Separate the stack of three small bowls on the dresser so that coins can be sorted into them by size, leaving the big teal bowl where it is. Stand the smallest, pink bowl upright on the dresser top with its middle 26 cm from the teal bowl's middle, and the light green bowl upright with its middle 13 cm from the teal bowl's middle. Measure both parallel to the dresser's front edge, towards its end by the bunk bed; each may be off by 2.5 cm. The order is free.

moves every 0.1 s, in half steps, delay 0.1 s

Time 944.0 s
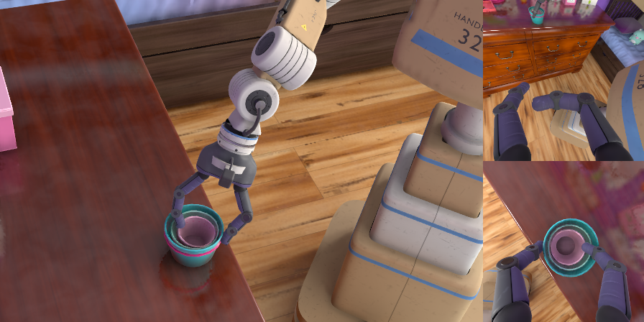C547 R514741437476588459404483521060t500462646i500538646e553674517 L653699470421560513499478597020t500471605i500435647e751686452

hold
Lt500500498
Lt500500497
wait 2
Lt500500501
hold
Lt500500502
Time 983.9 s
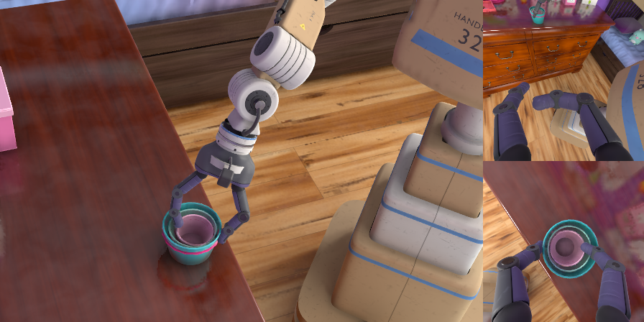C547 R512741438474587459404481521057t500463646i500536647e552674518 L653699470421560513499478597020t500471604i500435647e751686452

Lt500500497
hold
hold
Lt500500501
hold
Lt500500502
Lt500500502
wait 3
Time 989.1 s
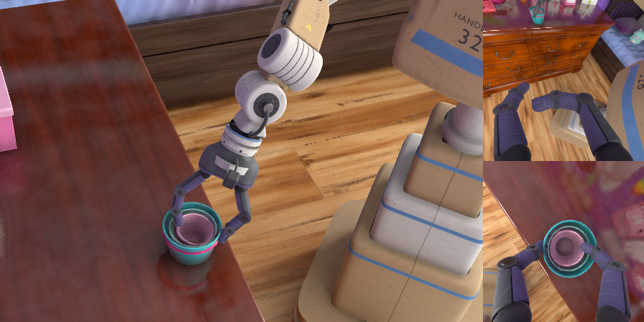C547 R513741438469586460405475520057t500463646i500536647e553673518 L653699469421560513499478597020t500472603i500435647e751686452

Lt500500501
hold
Lt500499502
hold
hold
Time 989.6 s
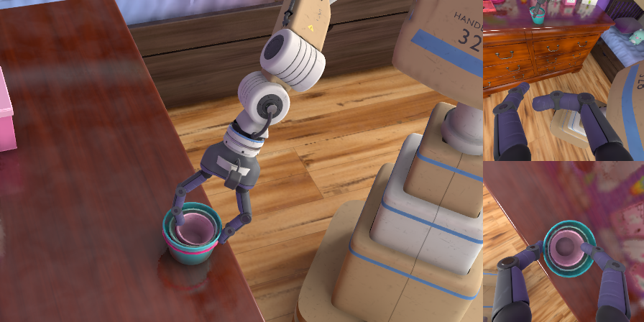C547 R513741438468586460406474521056t500463646i500536647e553673518 L653699470421560513499478597020t500471605i500435647e751686452

hold
Lt500501498
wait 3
Rt500508499
Lt500500501
hold
Lt500499502
hold
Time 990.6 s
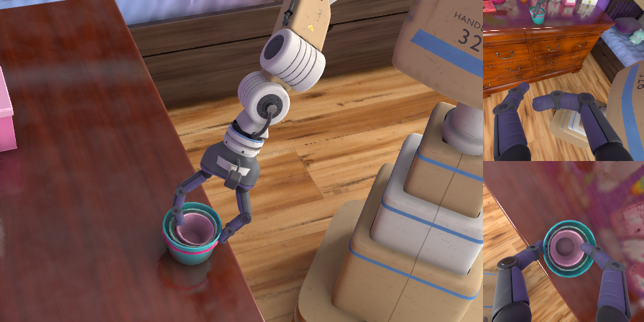C547 R513741438468586460406474521057t500463646i500536647e553673518 L653699470421560513499478597020t500472604i500435647e751686452

hold
Lt500500498
hold
Lt500501498
hold
Lt500500501
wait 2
Lt500500502
hold
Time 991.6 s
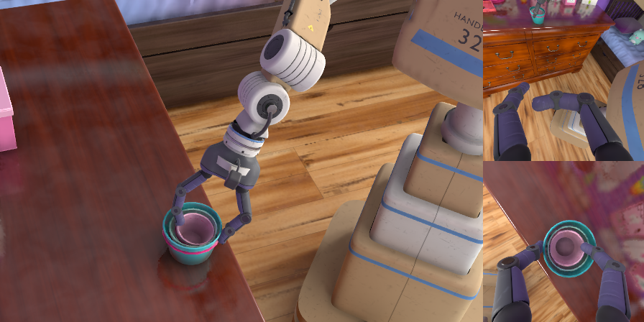C547 R513741438468586460406474521057t500463646i500536647e553673518 L653699470421560513499478597020t500471604i500435647e751686452

Lt500500501
Lt500500498
hold
R503496505501500502500
hold
R503494505500500504500
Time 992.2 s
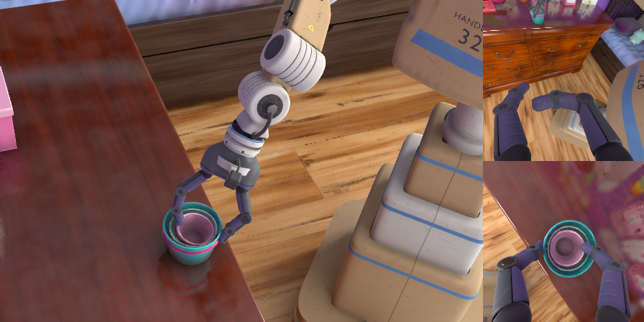C547 R513741438467586461406474521057t500463646i500536647e554673517 L653699470421560513499478597020t500471603i500435647e751686452

Lt500500501
R503496505499500503500 Lt500500502
hold
R500496504501500502500
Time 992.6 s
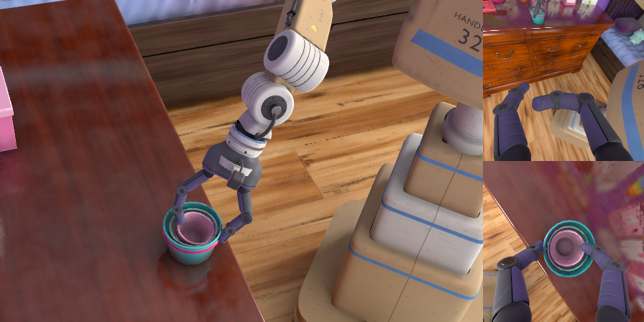C547 R513741438465585461406471521056t500463646i500536647e553672518 L653699470421560513499478597020t500471605i500435647e751686452

hold
Lt500500498
R503496505
hold
R503496505499500503500
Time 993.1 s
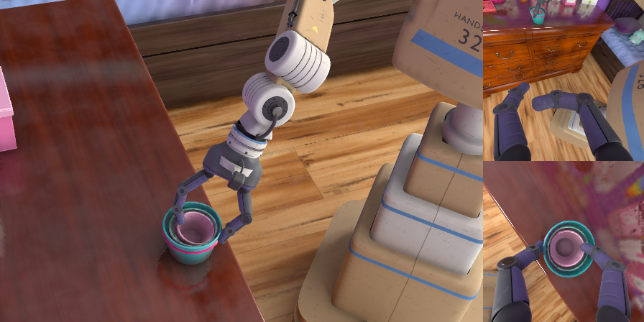C547 R513741438465585461407471521056t500463646i500536646e554673517 L653699470421560513499478597020t500471603i500435647e751686452

Lt500500501
R502494503499500503500
Rt500510498i500486498 Lt500500502
R503496505502500503500
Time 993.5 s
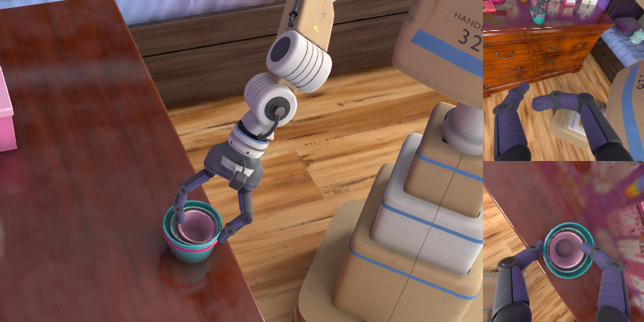C547 R513740438463584461407469521054t500464646i500534646e554672518 L653699470421560513499478597020t500471604i500435647e751686452

Rt500510498
Ri500485497 Lt500500498
hold
hold
R503496505499500503500
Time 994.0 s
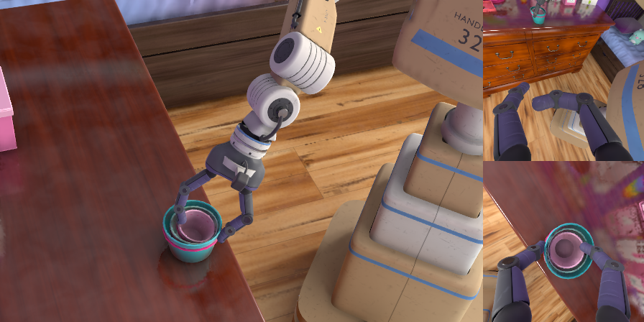C547 R513740438462584462408468520053t500465646i500535647e555672517 L653699470421560513499478597020t500471603i500435647e751686452

Rt500507499i500488498 Lt500500501
R502496503501500502500t500509499i500486497
R502496503501500502500i500485497 Lt500500502
R503496505500500504500 Lt500500501
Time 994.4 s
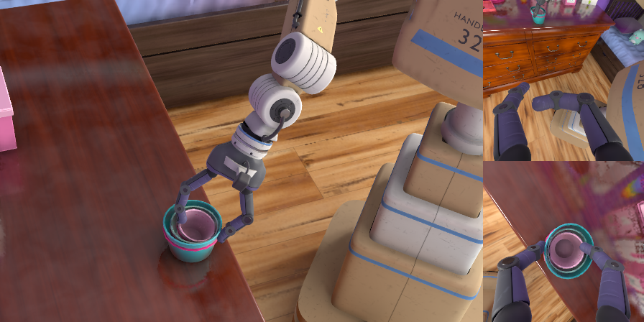C547 R513740438461584462408466520053t500465646i500535647e555672517 L653699470421560513499478597020t500471604i500435647e751686452

hold
Rt500510498 Lt500500498
hold
hold
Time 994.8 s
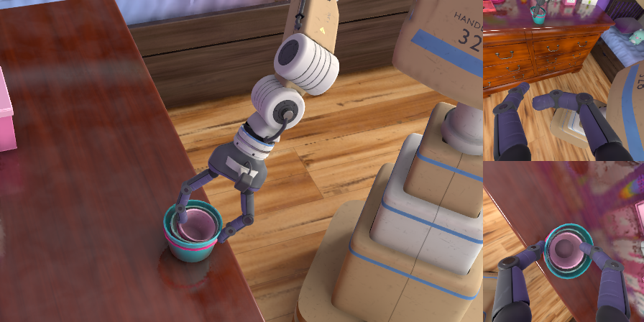C547 R513740438459583462409465520053t500465646i500534647e555672517 L653699470421560513499478597020t500471603i500435647e751686452

hold
Lt500500501
hold
Lt500500502
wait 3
Lt500500498
